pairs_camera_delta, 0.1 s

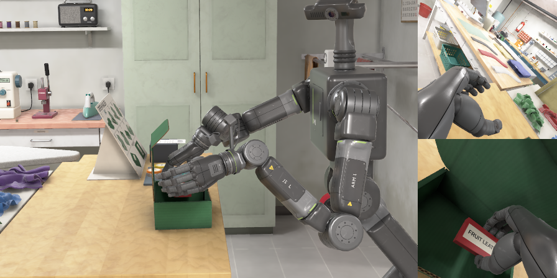R -82 141 1952, -3 96 29, -99 1 -12, 46, tips 14 15 124, 21 76 126, 4 76 125, -12 75 122, -28 73 109. L -102 89 1644, -93 22 30, 26 -18 95, 62, tips 15 -9 124, 21 -85 125, 4 -86 125, -13 -86 122, -27 -88 110. Base. Camera 581, -1 -98 -19

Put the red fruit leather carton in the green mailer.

R: position x=+0 y=+43 z=+5 rotation rx=-0.4 ry=-0.1 rz=+0.1 grip=-15 thumb thumb_x=+1 thumb_y=+8 thumb_z=-1 index index_x=+0 index_y=-3 index_z=-1 middle middle_x=+0 middle_y=-2 middle_z=-1 ring ring_x=+0 ring_y=-2 ring_z=+0 little little_x=+0 little_y=+0 little_z=+0 | L: position x=+0 y=+0 z=+1 rotation rx=-0.1 ry=+0.0 rz=+0.0 grip=+1 index index_x=+0 index_y=+0 index_z=+0 middle middle_x=+0 middle_y=+1 middle_z=+0 ring ring_x=+0 ring_y=+0 ring_z=+0 little little_x=+0 little_y=+1 little_z=+0 | base forward=+0 left=+0 turn_left=+0.0
